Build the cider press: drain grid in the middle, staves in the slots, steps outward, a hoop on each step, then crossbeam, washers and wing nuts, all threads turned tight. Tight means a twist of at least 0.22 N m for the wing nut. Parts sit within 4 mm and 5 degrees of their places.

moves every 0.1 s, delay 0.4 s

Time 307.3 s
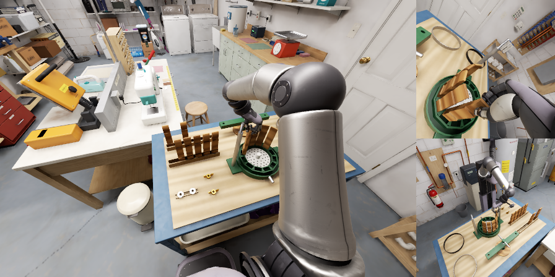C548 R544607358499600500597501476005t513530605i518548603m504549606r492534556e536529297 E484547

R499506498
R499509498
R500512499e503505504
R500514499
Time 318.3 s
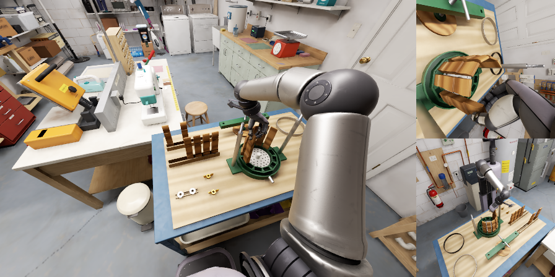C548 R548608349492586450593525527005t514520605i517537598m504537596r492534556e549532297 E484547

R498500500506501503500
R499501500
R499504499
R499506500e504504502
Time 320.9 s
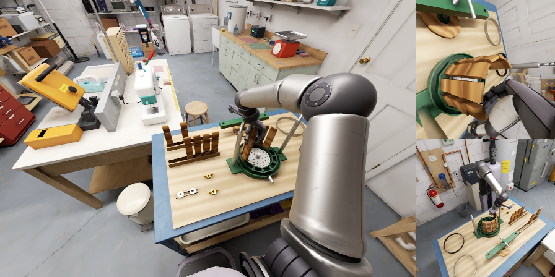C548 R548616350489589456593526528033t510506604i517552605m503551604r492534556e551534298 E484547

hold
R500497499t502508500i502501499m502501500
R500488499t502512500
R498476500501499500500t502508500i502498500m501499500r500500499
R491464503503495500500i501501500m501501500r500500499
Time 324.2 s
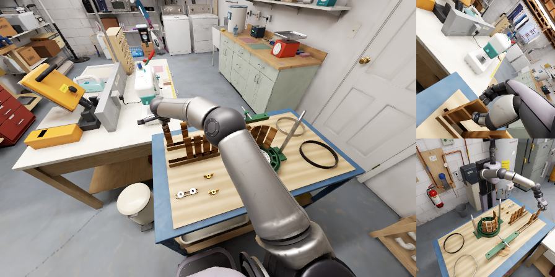C548 R448619376500600500472500596024t513521604i520558606m505557606r492534556e508554305 E484547

Rt500505501i499493498m498496501
Rt500506501i499493498
Rt500507500i500493498m499496500
Rt501507500i499494498m500495500
Ri499494498m500495499
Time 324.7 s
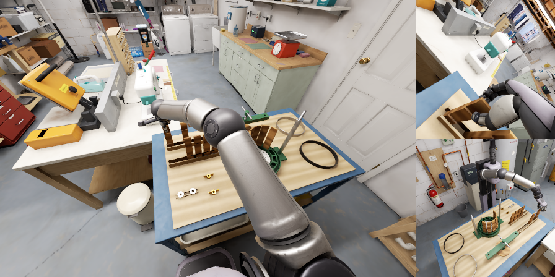C548 R447620376500600500472500596020t513523604i519556606m504556606r492534556e508554305 E484547

Rt501507499i499493497m500495499
Rt501510497
Rt500510497m500494498
Rt499511497m501494498
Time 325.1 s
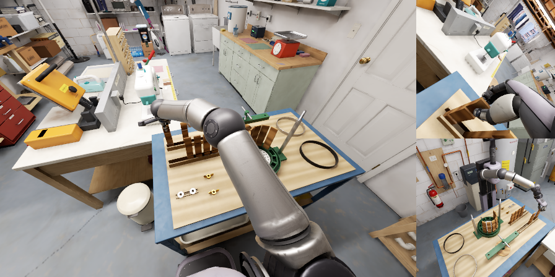C548 R447620376500600500472500596008t513529605i518549603m503551606r492534556e508554305 E484547

Rt499512497
Rt499513496m501493497
hold
R500497499
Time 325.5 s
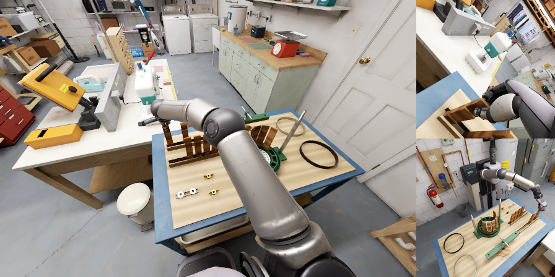C548 R448620376500600500472500596006t513530605i518548603m503548606r492534556e508554305 E484547

R500487499
R501476498
R502466496500504500500
R504461491500507501500
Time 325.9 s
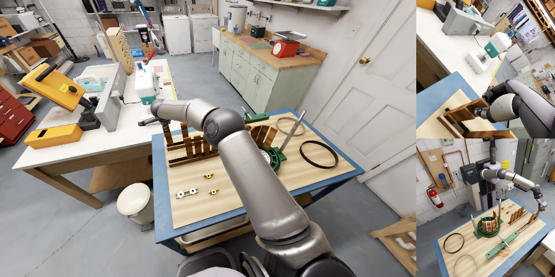C548 R448619376500600500472500596005t513530606i518548603m504548606r492534556e508554305 E484547

R510457481500512503500e513464487
R517455469499514505500
R525455459499515507500
R530457454499514507500
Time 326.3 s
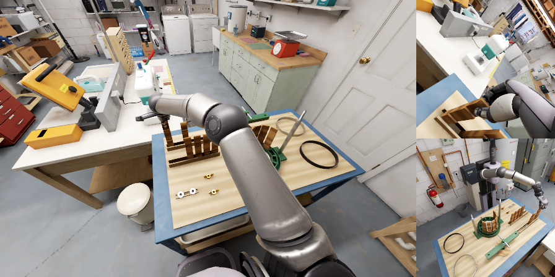C548 R448610375500600500476500597005t513530606i518548603m504548606r492534556e509549303 E484547

R534461453499513506500
R536465453499512506500
R540469454498511505500e540462462
R543473455498511504500e543469462
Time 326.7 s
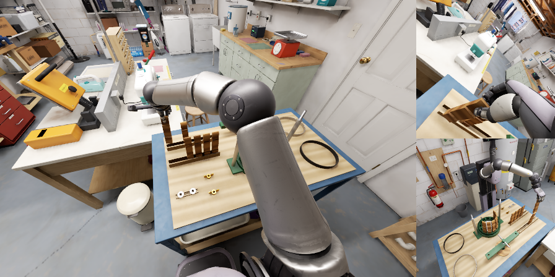C548 R455595363492600500492499600005t513530606i518548603m504548606r492534556e518531294 E484547

R548478458497511503500
R552484462497512501500
R557491467496512500500e552492475
R560497471495512498500e561504488
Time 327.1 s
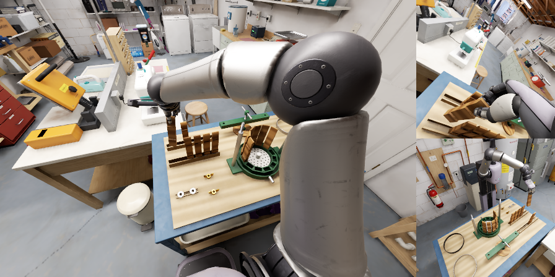C548 R468584348486599501506500600005t513530606i518548603m504548606r492534556e531516281 E484547

R562503478495512497500e567515499
R564508483495511496500e566524504
R564512488496511496500e565532506
R564515490497512495500e564540507
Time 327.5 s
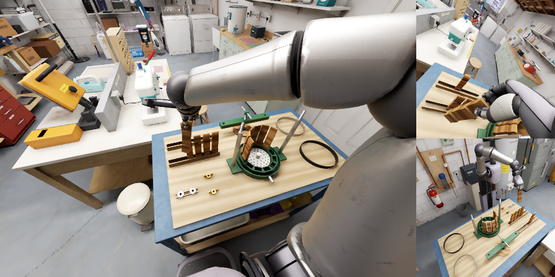C547 R490580335485599499522505597005t513530606i518548603m504548606r492534556e548512271 E484547

R563517493498512495500e561547507
R563518496498512495500e558555506
R563519498499513495500e554563504
R563521501500513494500e548571503
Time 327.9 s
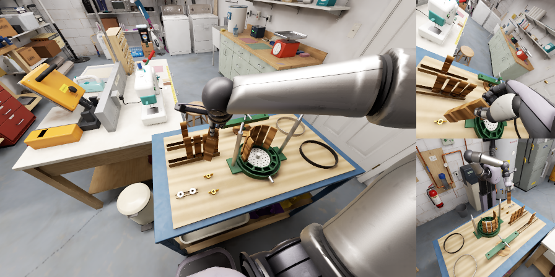C548 R509583330488599497533507594005t513530606i518548603m504548606r492534556e571522272 E484547

R562524504501515494500e540575501
R559528508501516494500e530573500
R549533515501517494500e517556502
R537536521501517494500e505531506
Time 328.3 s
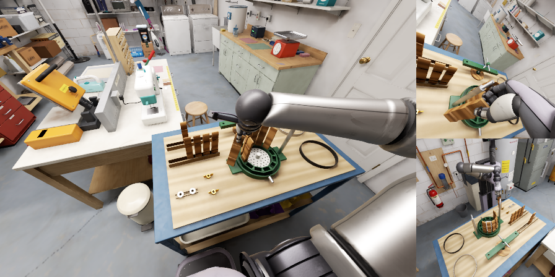C548 R531589329492600497547506588005t513530606i518548603m504548606r492534556e590543273 E484547

R520533523500514496500
R505525520500509498500
R498514513
R497506506
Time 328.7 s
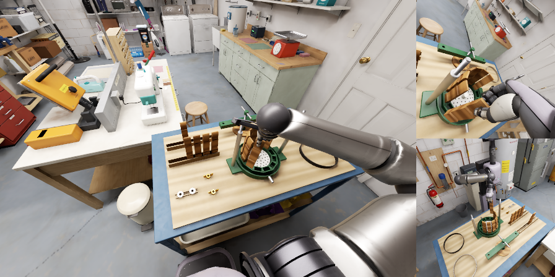C548 R550601335499600500565501576005t513530606i518548603m504548606r492534556e598563274 E484547

hold
hold
hold
hold
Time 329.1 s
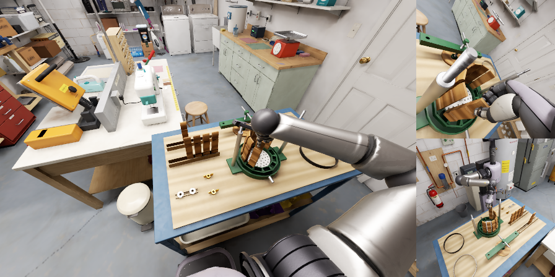C548 R551607339500600500569500572005t513530606i518548603m504548606r492534556e596560277 E484547

hold
hold
R498499500
hold
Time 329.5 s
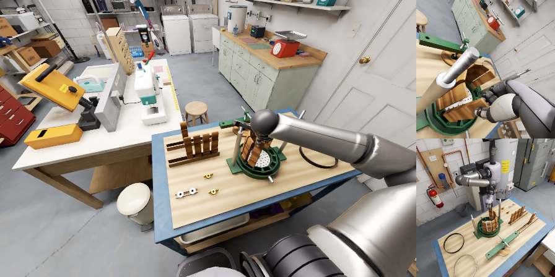C548 R551607340500600500569500572005t513530606i518548603m504548606r492534556e596560277 E484547

hold
hold
hold
R499500502498500501500
R498502505496500502500
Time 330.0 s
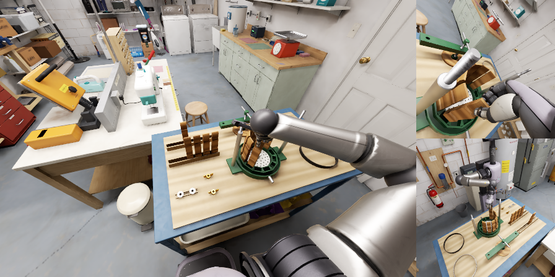C548 R550607340500600500569500572005t513530606i518548603m504548606r492534556e596560277 E484547

R498503505496500502500
R498503502497500501500
R498504500
R499506499
R499510500
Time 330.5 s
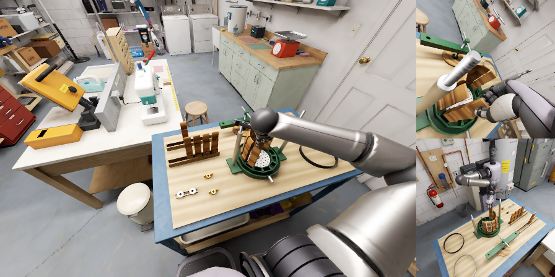C548 R550607341498600497569503572005t513530606i518548603m504548606r492534556e595559279 E484547

R500513500
R500515500
R499514499
R499509499
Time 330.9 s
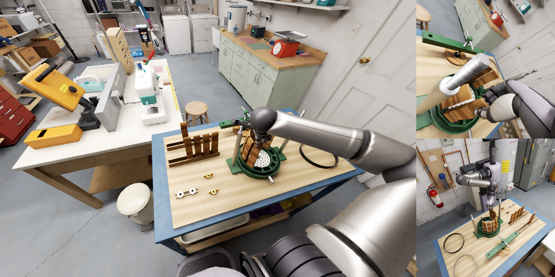C548 R550609341498600495569505572005t513530606i518548603m504548606r492534556e594559279 E484547

R499504499
hold
hold
hold
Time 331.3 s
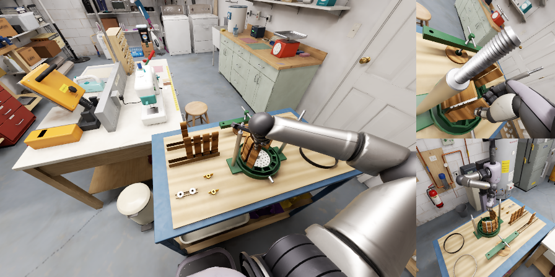C548 R550614341498600495569505572005t513530606i518548603m504548606r492534556e594560279 E484547

Rt498495500i499503500m500504500
Rt499498499
Rt500498499i499503500
Rt500497499i499503500m500504500
Rt498494499i500504500m500504499
Ri501506502
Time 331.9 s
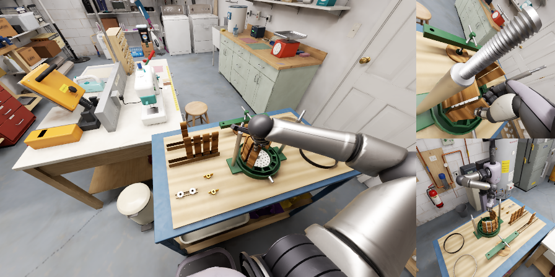C548 R550615341498600495569505572008t512528606i517549603m504549606r492534556e594560279 E484547

Ri501504502m500503500
Rt499499500i501501501
Ri500501501
hold
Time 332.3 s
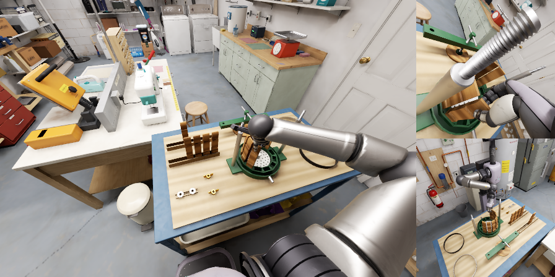C548 R550615341498600495569505572016t511524604i517553603m504554605r492534556e594560279 E484547

hold
R499488500
R498477501500499500500
R496468508499495499500
R492467517498490499500
R485469531499489502500
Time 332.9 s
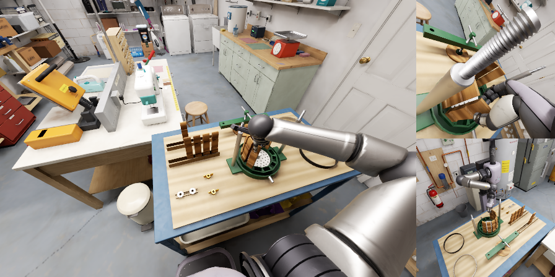C548 R550614341498600495569505572022t510522604i517557605m504556606r492534556e594560279 E484547

R477472542500489506500
R465482545502488507500
R454493541503485506500e469484527
R444504534503482502500e464488530
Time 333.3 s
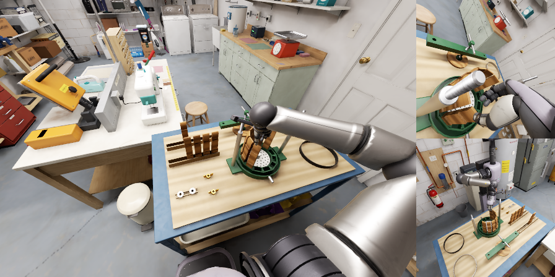C548 R548604346498600493563506578022t510522604i517557605m504556606r492534556e592554281 E484547

R439509528502480498500e458490532
R436510524500479493500e450489533
R434510521499478490500e444492532
R433509519499478487500e439496530
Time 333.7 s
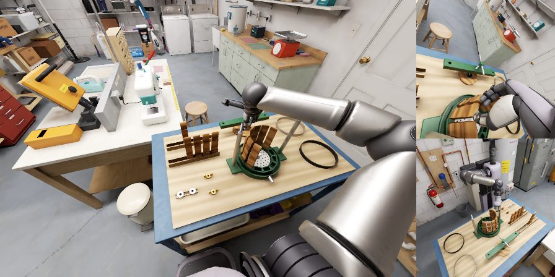C548 R534600361493600495548508587022t510522604i517557605m504556606r492534556e581547290 E484547

R433509518500478486500
R433509518500479485500
R433509517501479485500
R433510516502479484500
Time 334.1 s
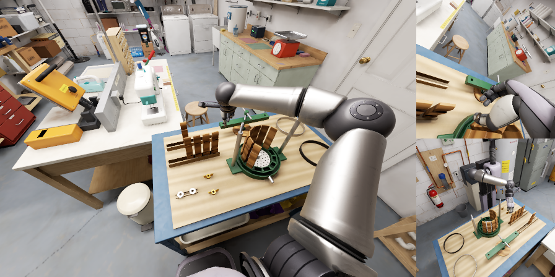C548 R513603369505600493525506597022t510522604i517557605m504556606r492534556e562544301 E484547

R434510516503478484500e433521509
R436512515504478484500e434527505
R441515513505479485500e439530501
R456518509505484488500
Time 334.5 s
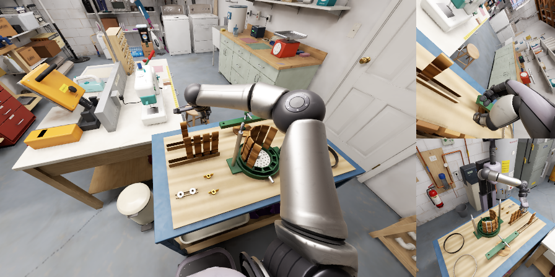C548 R491607376525597497501503600022t510522604i517557605m504556606r492534556e538546307 E484547

R473521505504489492500
R489522502
R497522501
R500515500
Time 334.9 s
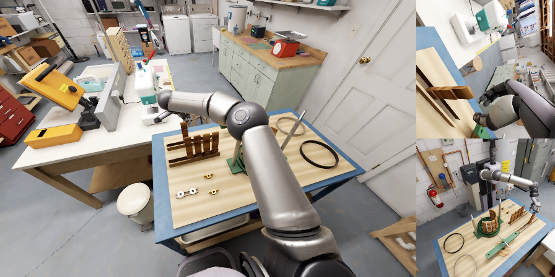C548 R471612381541591509477501597022t510522604i517557605m504556606r492534556e517555308 E484547

R500507499
hold
hold
hold
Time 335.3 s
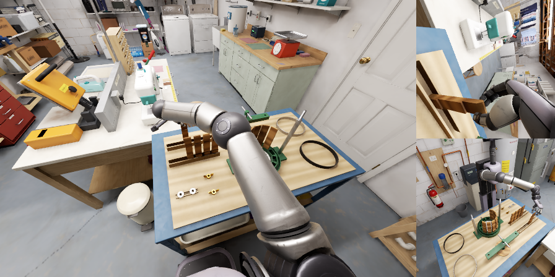C548 R468619382544589513472500596022t510522604i517557605m504556606r492534556e513560308 E484547

R500499499
hold
Rt500506501i501497501m499496501
Ri501493498
Rt500507500i501493498
Rt501508499i500493498m500495499
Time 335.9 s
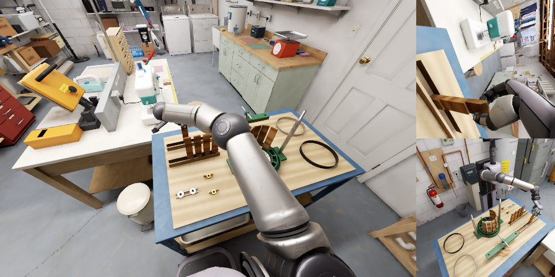C548 R468620382544589513472500596022t510522604i517557605m504556606r492534556e513560308 E484547

Ri500493498m501495499
Rt501505499i499494498m501495499
Rt502508498i499493497m501495499
Rt502512497m500495499
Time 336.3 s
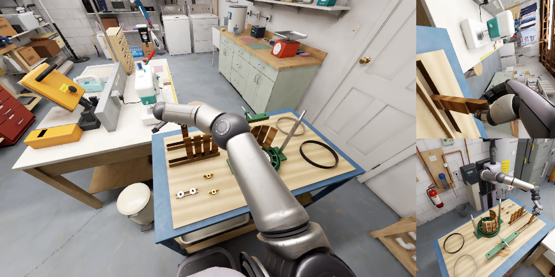C548 R468620382544589513472500596008t510530605i518550604m503551606r492534556e513560308 E484547

Rt503514496m500494498
Rm500493497
hold
hold
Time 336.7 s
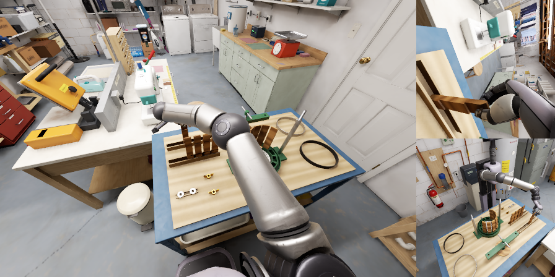C548 R468620382544589513472500596006t510530605i518548603m503549606r492534556e513560308 E484547

hold
hold
R501499498
hold
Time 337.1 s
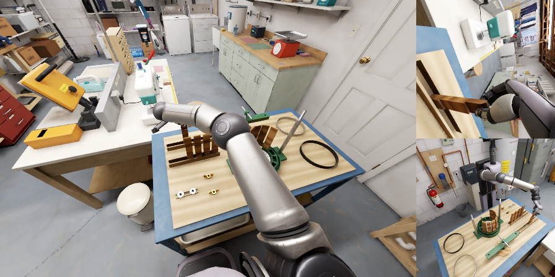C548 R468620382544589513472500596005t511530605i518548603m503549606r492534556e513560308 E484547

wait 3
R500487499
R500474499
R500461499
R501454497e506482496
